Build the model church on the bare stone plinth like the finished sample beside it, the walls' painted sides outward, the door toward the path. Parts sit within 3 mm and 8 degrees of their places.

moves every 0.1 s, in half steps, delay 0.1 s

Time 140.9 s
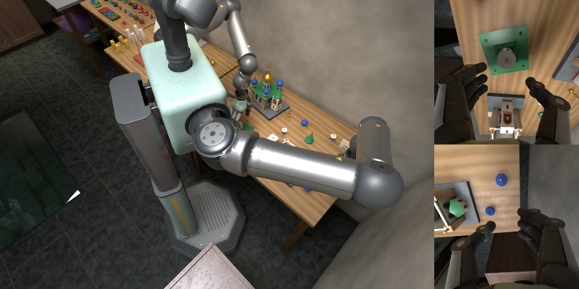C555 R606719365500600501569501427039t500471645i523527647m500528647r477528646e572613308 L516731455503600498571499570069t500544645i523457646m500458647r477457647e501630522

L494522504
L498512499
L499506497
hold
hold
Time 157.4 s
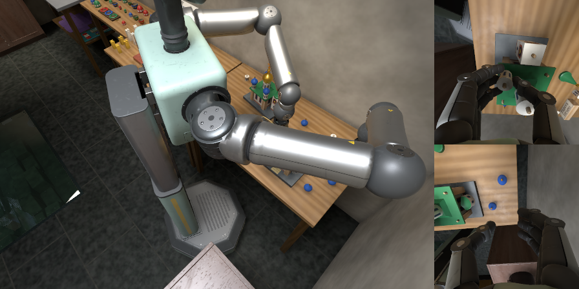C555 R606704365500600501569501427039t500471645i523527647m500528647r477528646e572598308 L552724408501600501571499570020t500517644i523487645m500480647r477487645e534614468

L497500503497500503500
L498504504492500503500
L498504504491500505500
L497504503494500504500
L497506503
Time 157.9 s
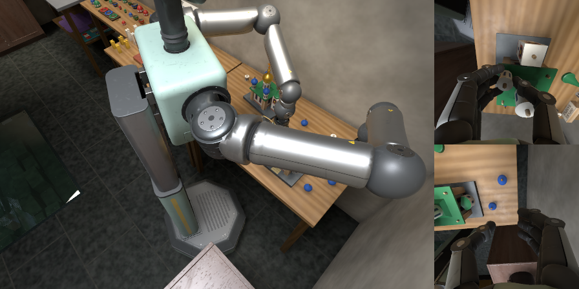C555 R606704365500600501569501427039t500471645i523527647m500528647r477528646e572598308 L552725409498600497571504570020t500517644i523487645m500480647r477488645e534615471

L496510500497500501500
L496510498
L497510501
L497508501
L497506501
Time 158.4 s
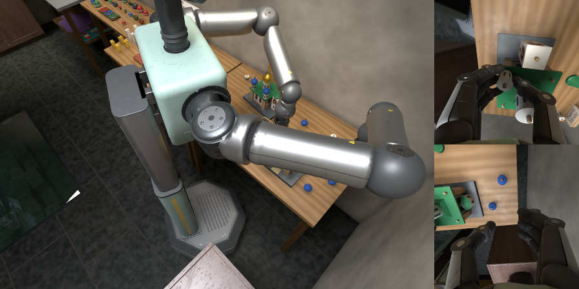C555 R606704365500600501569501427039t500471645i523527647m500528647r477528646e572598308 L552728409497600495571506570020t500517644i523487645m500480647r477488645e533618472

L497504501
hold
hold
Lt500496499m500509498
L497498501t500499500m500503499
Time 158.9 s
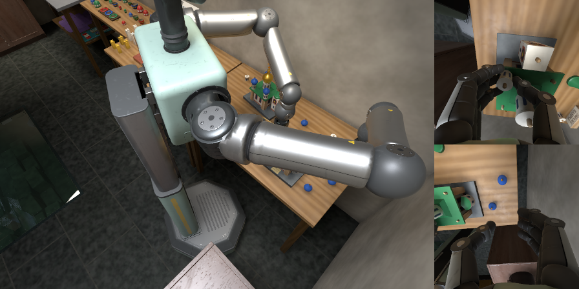C555 R606704365500600501569501427039t500471645i523527647m500528647r477528646e572598308 L552729409497600494571506570020t500517644i523487645m500480647r477488645e533618472

Lt500501500m500499500
Li500499500r500499500
Lt500501500i500498500m500499500r500498500
Lt500501500
Lt500503500i500496500m500497500r500496500
Lt500508500i500491501m500494500r500490501
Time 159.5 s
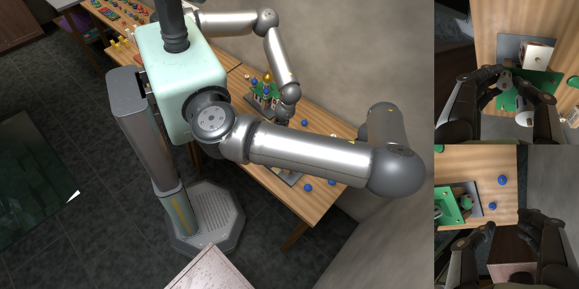C555 R606704365500600501569501427039t500471645i523527647m500528647r477527646e572598308 L552729409497600495571506570024t500519644i523486645m500478647r477487645e533618472

Lt500509500i500489501m500493499r500488501
Li500491501m500496499r500490501
Li500494501m500499500r500494501
R497496501500502500500t500498500i500502500m500502500r500502500 L497496501m500501500
R497482503499508502500t500495500i500505500m500505500r500505500 L497484501t500504500i500495500m500498500r500495500
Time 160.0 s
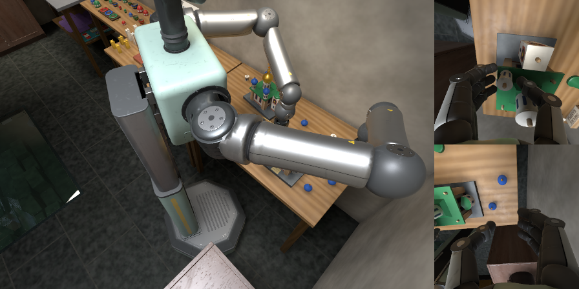C555 R606704365500600501569501427039t500471645i523527647m500528647r477528646e572598308 L552729408497600495571506570038t500527645i523475646m500472646r477475646e533618472

R500466506497516501500t500492500i500507500m500507500r500507500 L496470505i500496500r500496500
R510452517497532503500 L494452519
R523450533496550505500 L488440538501500498500
R540468554497566507500t500498500 L483448567503500499500e484452558
R552496567496576509500 L479464591503500499500
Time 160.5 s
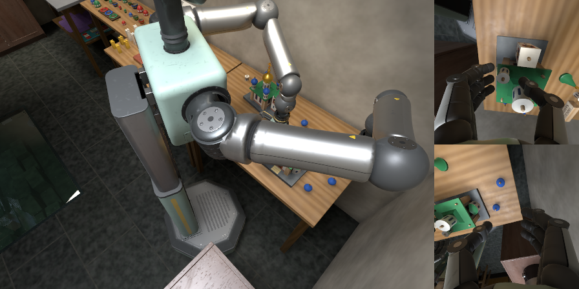C555 R608696367498600500554501416051t500465645i523534647m500534647r477534646e573595312 L551721411497600495571506570043t500531645i523470646m500470647r477471646e532612478

R554518568497582512500 L477478603503500499500
R550530562499586513500 L476486605503500499500
R547534554502588510500 L474490604503500499500
R543536548504588510500e508544579 L473492601505500498500e450480574
R539538547505588509500e504544573 L473496601e446480568
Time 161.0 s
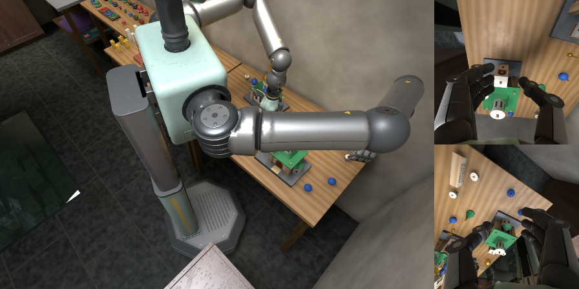C555 R621699385487599503482500402053t500464645i523534647m500534647r477534646e579604336 L546713436499600497571503570044t500531645i523470646m500470647r477471646e521604500

R539540547506586507500 L476498600503500499500
R537548546508586506500 L479508593503500499500
R535552545511586505500 L482520575503500499500
R533556540512588503500 L488522545
R530564536512588503500 L493522523
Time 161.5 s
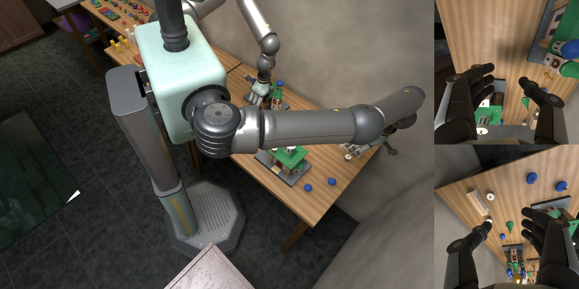C555 R634712400488597522412500453053t500464645i523534647m500534647r477534646e579618349 L539715464500600499571500570044t500531645i523470646m500470647r477471646e506602517

R527572533513588499500 L496516505
R522580531512586496500 L496510498
R515584521512578496500
R508578516510564496500 L498500499
R502558510506544496500
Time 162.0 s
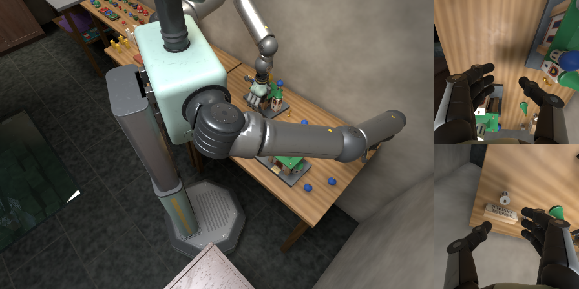C555 R641733409510594534405499530053t500464645i523534647m500535647r477534646e575636347 L538719467500600500571500570044t500531645i523470646m500470647r477471646e505605518

R498536506503526497500
R497518501
R496512498501502498500
L498498499
hold
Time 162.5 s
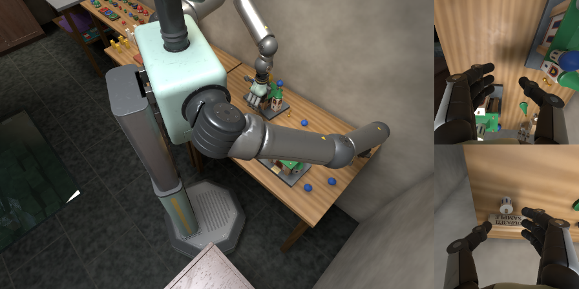C555 R642744410519592533414499551053t500464645i523534647m500535647r477534646e573644348 L538719467500600500571500570044t500531645i523470646m500470647r477471646e505605518

hold
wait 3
R494496498 L499498497
hold
hold
hold
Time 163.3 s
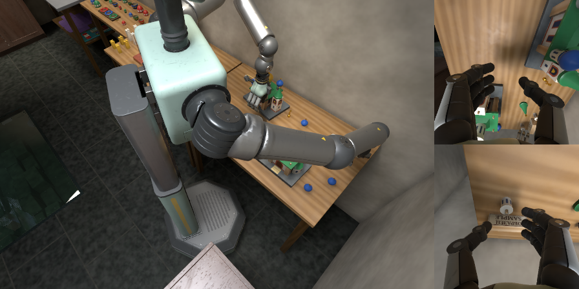C555 R642744410519592533414499551053t500464645i523534647m500535647r477534646e573644347 L538719467500600500571500570044t500531645i523470646m500470647r477471646e505605518

R494504500500502500500t500504500i500497500m500497500r500497500
R494512498t500507500i500493500m500493500r500493500
R494524498t500510500i500490500m500490500r500490500
R496534498t500512500i500488500m500488500r500488500
R496534500t500512500i500488500m500488500r500488500
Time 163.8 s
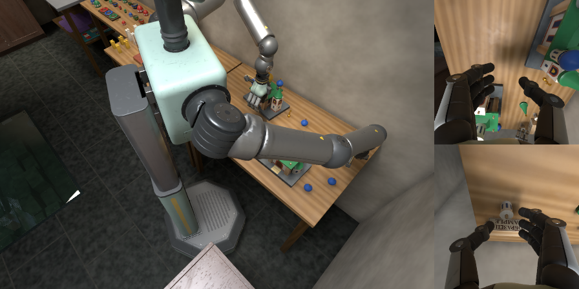C555 R642748410519592533414499552040t500470645i523528647m500528647r477528646e572646349 L538719467500600500571500570044t500531645i523470646m500470647r477471646e505605518

R496526500t500504500i500499500m500499500r500499500
R496516498t500505499i500498500m500498500r500498500
R495510496t500508498i500496499m500496499r500497499
R494504498t500511496i500493498m500493498r500494498
R494502498t500509497
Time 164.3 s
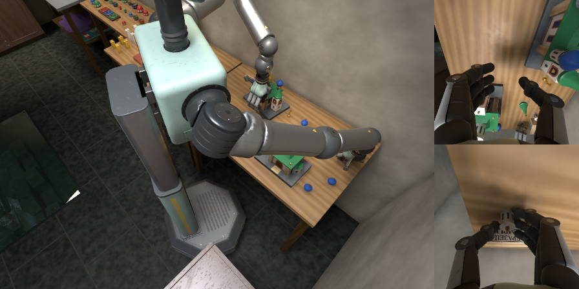C555 R642755410519592533414499552022t500480644i523520646m500520647r477520646e569649358 L538719467500600500571500570044t500531645i523470646m500470647r477471646e505605518

Ri500496499m500494498r500496499
Rm500492498
R492496499
hold
Rt500505499
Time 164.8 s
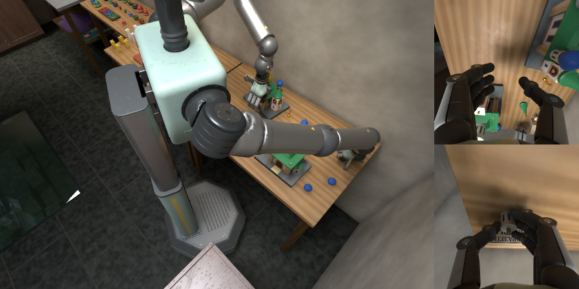C555 R642755410519592533414499552020t500483643i523514645m500521647r477515645e568649361 L538719467500600500571500570044t500531645i523470646m500470647r477471646e505605518

hold
hold
R491496496
hold
hold
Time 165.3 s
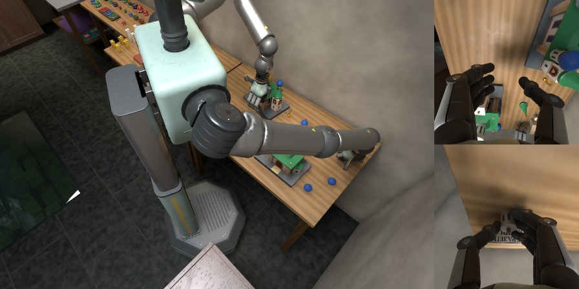C555 R642755410519592533414499552020t500483644i523514645m500521647r477515645e568649359 L538719467500600500571500570044t500531645i523470646m500470647r477471646e505605518

hold
R493482497
R490462498500494500500i500499500m500491497r500499500
R484432498500474500500
R471412497500454500500
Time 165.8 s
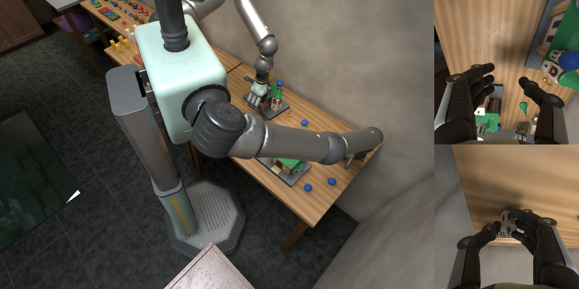C555 R641750410518592534412499548020t500483644i523514645m500521647r477515645e570648353 L538719467500600500571500570044t500531645i523470646m500470647r477471646e505605518

R450406494500436500500
R427414493500420500500
R411428495499410502500
R404444497499408502500
R399454497499406502500
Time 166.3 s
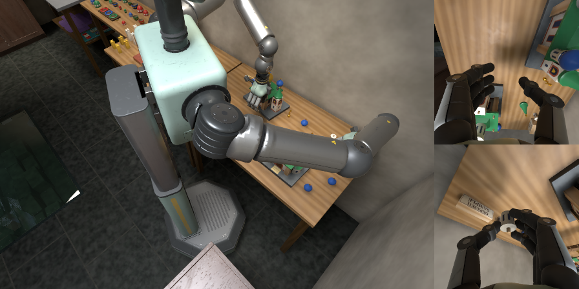C555 R624728409494592538402501482020t500483644i523513645m500521647r477514645e576634336 L538719467500600500571500570044t500531645i523470646m500470647r477471646e505605518

R395462497499406502500
R392466499499408502500
R390470498499412502500
R393482497499424502500
R404494497499438502500
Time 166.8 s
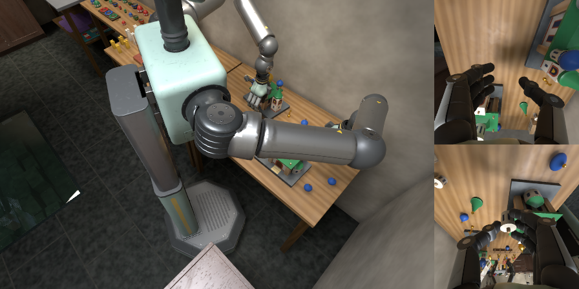C555 R596719407469593520447501415020t500483644i523513645m500521647r477514645e578623336 L538719467500600500571500570044t500531645i523470646m500470647r477471646e505605518

R435510499499460502500
R468522500499478502500
R488522497499490502500
R496512498
R498504499
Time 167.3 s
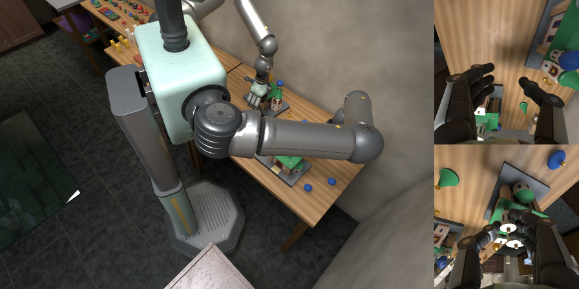C555 R584723407463592511472500404020t500483644i523513645m500521647r477514645e579623339 L538719467500600500571500570044t500531645i523470646m500470647r477471646e505605518

hold
hold
hold
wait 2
R500500500
R503500499
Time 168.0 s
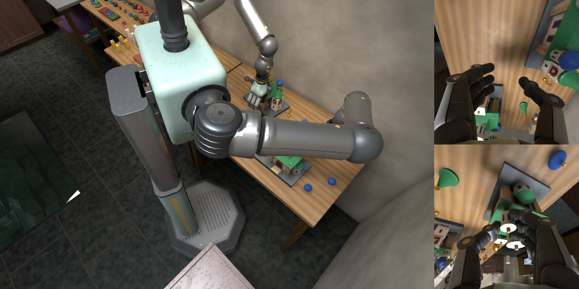C555 R584723407463592511472500404020t500483644i523513645m500521647r477514645e579623340 L538719467500600500571500570044t500531645i523470646m500470647r477471646e505605518

hold
hold
hold
R498502504499500502500
R498508506
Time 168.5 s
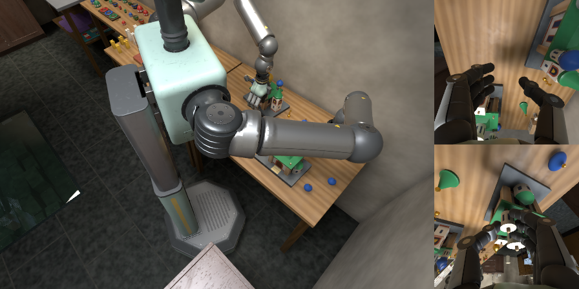C555 R585724407463592511472500404020t500483644i523513645m500521647r477514645e579623340 L538719467500600500571500570044t500531645i523470646m500470647r477471646e505605518

R497510503497500501500
R498510499
R498510499
R496510498
R498510499m500490497
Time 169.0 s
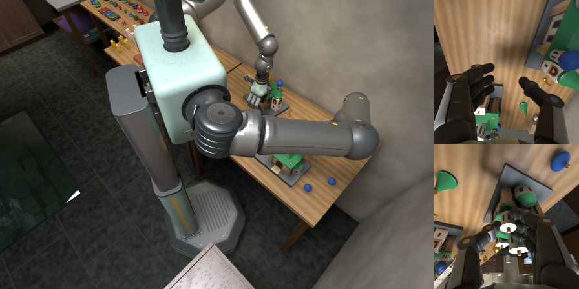C555 R585727408462592509472498404020t500483644i523513645m500521647r477514645e578625343 L538719467500600500571500570044t500531645i523470646m500470647r477471646e505605518

R498506499
R498502499
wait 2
Rt500503499m500495499
R498498499t500501500m500499500
Rt500499500i500501500m500501500r500501500
hold
Rt500498500i500502500m500501500r500502500
Rt500498500i500502500r500502500
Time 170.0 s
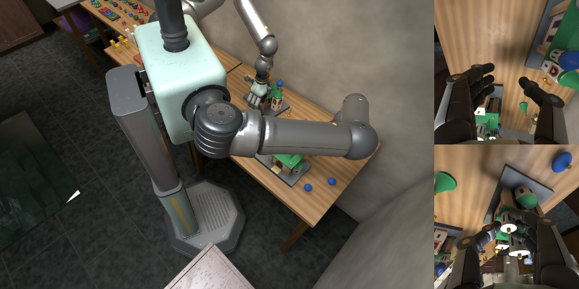C555 R585728408462592509472498404023t500482644i523514645m500523647r477515645e578626344 L538719467500600500571500570044t500531645i523470646m500470647r477471646e505605518

Rt500494500i500506500m500505499r500506500
Rt500492500i500510501m500507499r500509501
Rt500492501i500510502m500506500r500509502
Rm500502500r500507501
R498496499m500499501r500504501 L498496499t500502500i500498500m500498500r500497500
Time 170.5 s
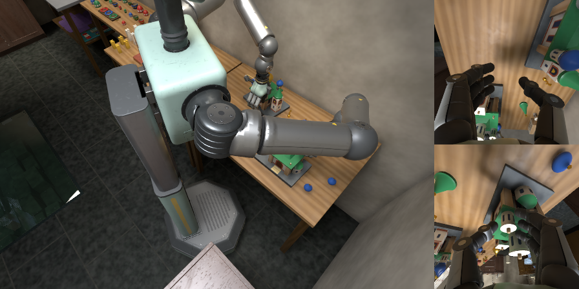C555 R585728408462592509472498404036t500474644i523524646m500529646r477524646e578626344 L538719467500600500571500570044t500531645i523470646m500470647r477471646e505605518

R498486499t500495500i500505500m500502500r500505500 L497484503t500505500i500495500m500495500r500494500
R499472497m500502500 L494470510
R505458483499500491500t500496500m500502500 L481460535499500497500
R514452462495500481500i500502500r500502500 L467458564
R525458439493500471500 L456476586497500497500e402502559
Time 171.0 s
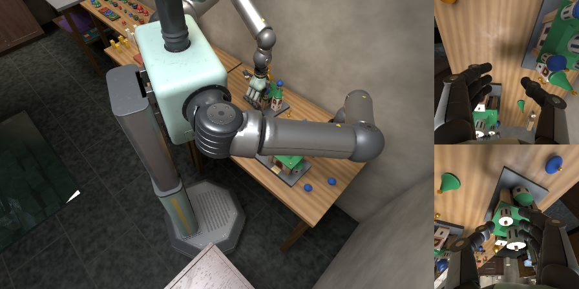C555 R586722405467594509472499404043t500469645i523529647m500530647r477529646e579623340 L536712473502600500571499570052t500535644i523466646m500466646r477465646e500601522

R532472422491500464500 L450496598e388520560
R535486421491502464500 L451510603496500498500e381538552
R533494431493500469500 L457516603497500497500
R523502451495500481500 L464522608499500497500
R512508472496500490500 L473520606499502497500
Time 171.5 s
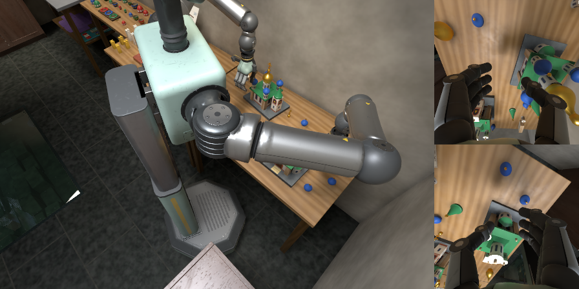C555 R596717387496600502471501404044t500469645i523530647m500530647r477530646e577615322 L523713500504600497571500570053t500536644i523466646m500465646r477465646e468606536

R506512485498500495500 L485522609497502497500e433524511
R500510494499500497500 L495522611497500497500e456520508
L506520611497500497500e484510502
R498500499 L517520611e508506501
Re502498505 L524524603500500496500e528510496
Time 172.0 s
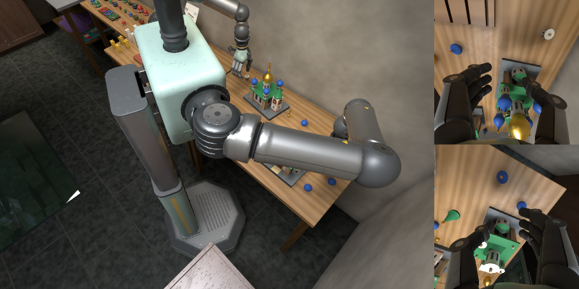C555 R597719384500600501471501404044t500469645i523530647m500530647r477530646e577615320 L521719528506600494572500570053t500536644i523466646m500465646r477465646e452610539

L529528601498500495500e541510495
L527544596
L523560585499500497500
L517572568
L512574544
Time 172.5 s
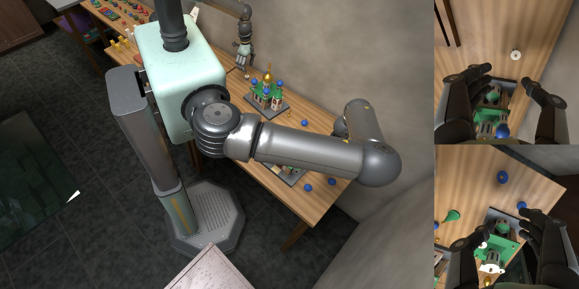C555 R597719384500600501471501404044t500469645i523530647m500530647r477530646e577615320 L528730555509599491572500569053t500536644i523466646m500465646r477465646e464615537

L504562521501500498500
L500542506
L498522499
L499510497501498498500
L499504497
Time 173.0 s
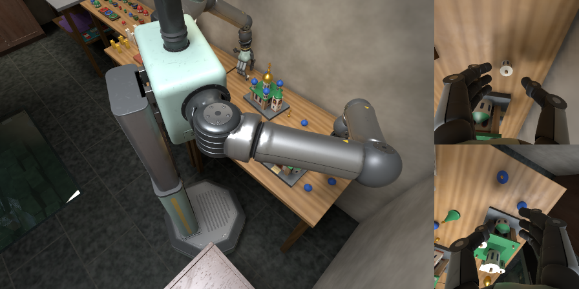C555 R597719384500600501471501404044t500469645i523530647m500530647r477530646e577615320 L529745562510599490572500569053t500536644i523466646m500465646r477465646e473625534

hold
hold
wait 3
L497496497
L498496495
hold
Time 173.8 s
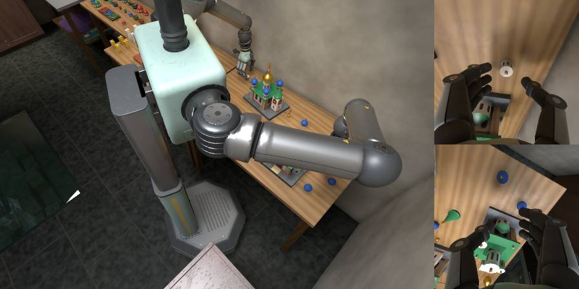C555 R597719384499600501471501404044t500469645i523530647m500530647r477530646e577615320 L529745562510599491572499570053t500536644i523466646m500465646r477465646e473625534

L499496497
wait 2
L499504497t500497500i500503500m500503500r500503500
L499512497t500493500i500507500m500507500r500507500
L499522497t500490500i500510500m500510500r500510500
L498530499t500489500i500512500m500512500r500512500
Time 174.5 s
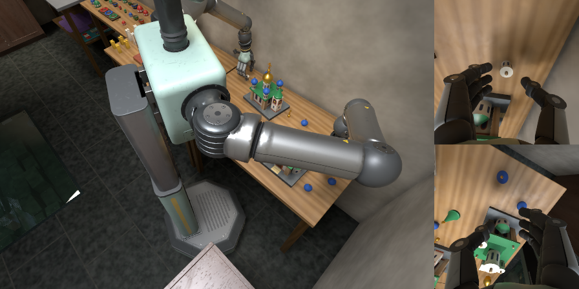C555 R597719384500600501471501404044t500469645i523530647m500530647r477530646e577615320 L529746561510599491572499570051t500535645i523467646m500466647r477466646e474626534

L497528497t500489500i500512500m500512500r500512500
L497522497i500507500m500507500r500507500
L499514497t500497500i500501500m500502500r500501500
L499508497t500494498i500502499m500503499r500502499
L499504497t500490497i500505499m500506499r500505499
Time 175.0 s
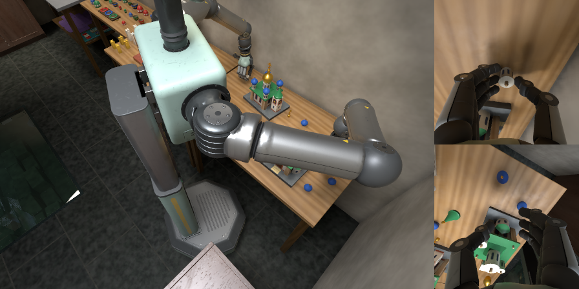C555 R597719384499600501471501404044t500469645i523530647m500530647r477530646e577615320 L529754561510599490572499570025t500522645i523481646m500480647r477480646e477631531

L499504497r500505499
Lt500493498
L497500497m500507498r500502500
Lt500495499i500502500m500509497r500502500
Lm500510497
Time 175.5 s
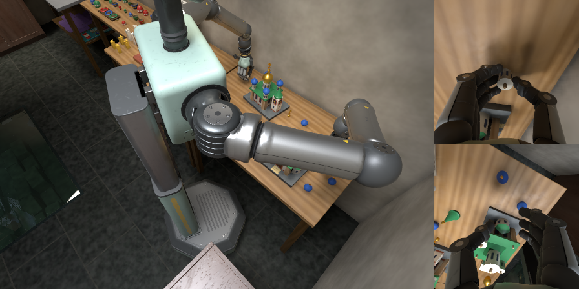C555 R597719384499600501471501404044t500469645i523530647m500530647r477530646e577615320 L529755561510599491572499570021t500517643i523485645m500479647r477484645e477632531

L499494497
L499482497t500494498r500501499
L499464497500502500500t500493498i500501499
L497434492500506500500
L496408483500510500500
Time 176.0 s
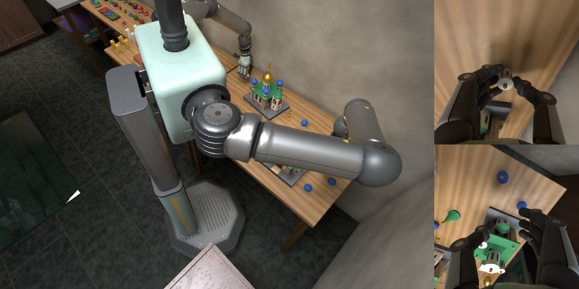C555 R597719384499600501471501404044t500469645i523530647m500530647r477530646e577615320 L529752561510599491572499569020t500518644i523487645m500480647r477486645e476630532

L490400466500512500500
L487402447500514500500
L486412429500518500500
L484430413500518500500
L481448401499520502500
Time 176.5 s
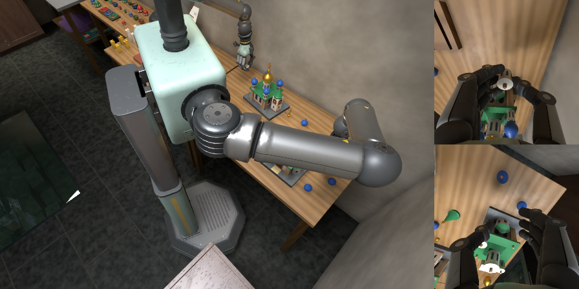C555 R597719384499600501471501404044t500469645i523530647m500530647r477530646e577615320 L527727550510599490580498560020t500517644i523488645m500480647r477487644e461614538

L479460394499520502500
L478474391499520502500
L480484388498522499500
L482492386498524499500
L486494384499524502500
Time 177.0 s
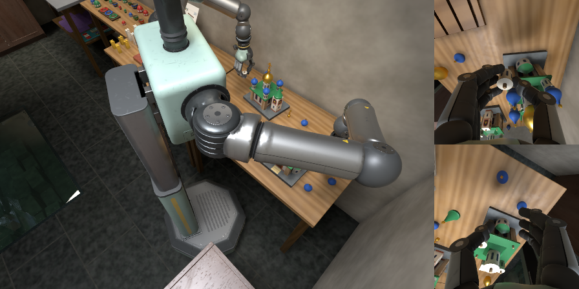C555 R597719384499600501471501404044t500469645i523530647m500530647r477530646e577615320 L523718525507599489589499546020t500517644i523488645m500480647r477486644e453611539

L498496384499524502500
L511496385500524500500e568498492
L520496389500524500500t500495499m500511497r500501501e589494485
L529494389497524501500
L536494392497522501500
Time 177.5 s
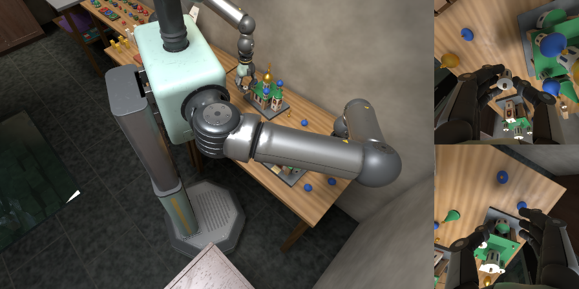C555 R597719384499600501471501404044t500469645i523530647m500530647r477530646e577615320 L524717491504599487598499522020t500517644i523488645m500480647r477486645e467611537

L542496394500522500500t500493498i500501501r500501500
L549496397500524500500
L554496401500524500500e608502439
L560496404500522500500e603502430
L563496405498520499500t500494498m500510497e593502426
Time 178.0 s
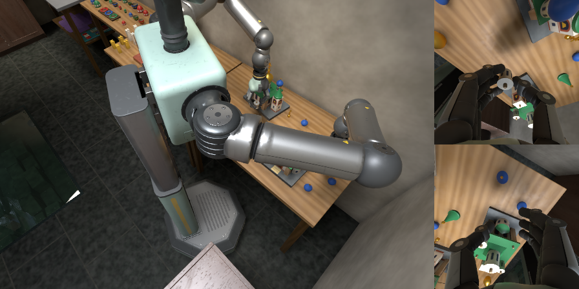C555 R597719384499600501471501404044t500469645i523530647m500530647r477530646e577615320 L537716463500599487600500500020t500517645i523488645m500480647r477487645e496612525

L567496407498520499500t500495499m500509497
L569496412501518498500t500496499i500499500r500499500
L570494414501518498500
L569502416500516500500t500497499
L564512425498514499500i500499500
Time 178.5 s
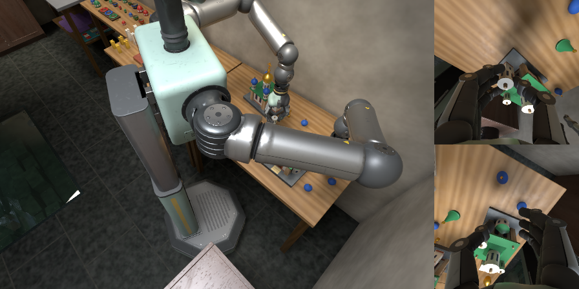C555 R598719384499600501471501404044t500469645i523530647m500530647r477530646e577615320 L556716439498599487598500482020t500518645i523488645m500480647r477487645e520613503

L556524434498512499500m500508498
L535530458501508498500m500509497
L513528484t500495498
L503520497499502497500t500494498m500510497
L497512501i500501500r500501500
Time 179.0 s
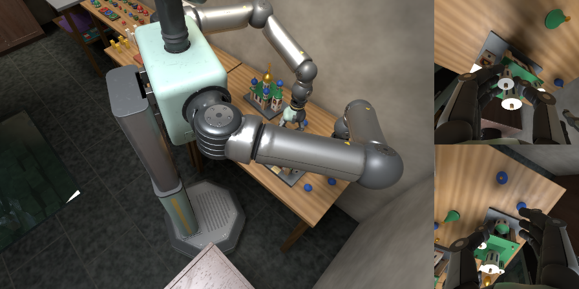C555 R598719384499600501471501404044t500469645i523530647m500530647r477530646e577615320 L569721424496599487596500473021t500519645i523487646m500480647r477487645e529618485

L497506503t500493498
hold
hold
Lt500494498m500509497
Lt500495498r500499500
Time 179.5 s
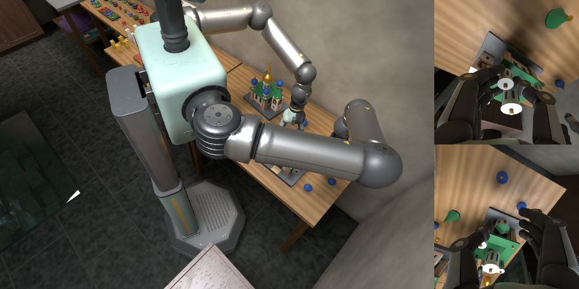C555 R598719384499600501471501404044t500469645i523530647m500530647r477530646e577615320 L569724424497599487596500472020t500518645i523488645m500480647r477487645e529619484

Lt500496499i500499500m500508498
hold
hold
L497498503m500509497
L496500505
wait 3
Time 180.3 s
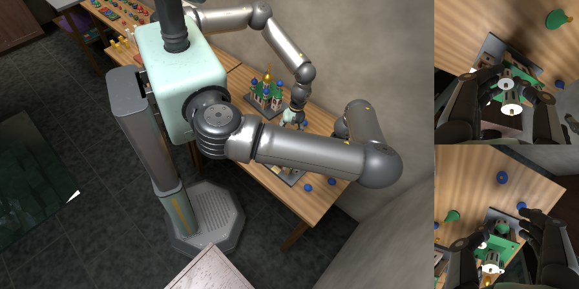C555 R598719384499600501471501404044t500469645i523530647m500530647r477530646e577615320 L569724425497599487596500472021t500519645i523487646m500481647r477487645e529619485

L496500500498500499500
L496504500497500497500
L497508501
L497510501
L497512501
L497512501
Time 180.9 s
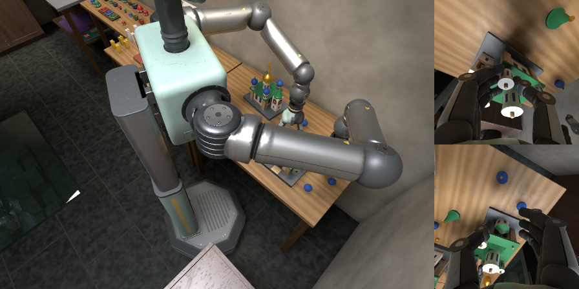C555 R598719384499600501471501404044t500469645i523530647m500530647r477530646e577615320 L569726425498599486596498472021t500519645i523487646m500481647r477487645e528620486

L497508501
L497506501
hold
hold
hold
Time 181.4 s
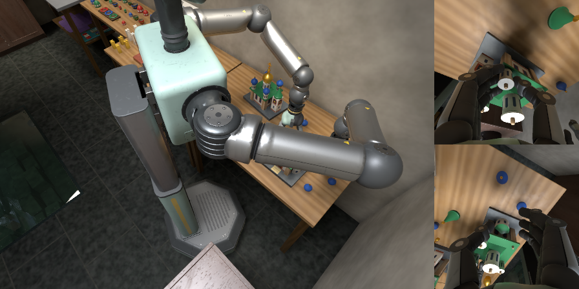C555 R598719384499600501471501404044t500469645i523530647m500530647r477530646e577615320 L569728425498599486596498472020t500519645i523487646m500481647r477487645e528622485

L497498501t500496499m500506498
Lt500499500m500502500
Lt500501500m500499500
Li500499500r500499500
Lt500501500i500498500m500499500r500498500
L497498501t500501500
Lt500503500i500496500m500497500r500496500
Lt500507499i500491500m500494499r500492500
Lt500508500i500489501m500493500r500490501
Li500490501m500495500r500491501
Lt500504500m500498500
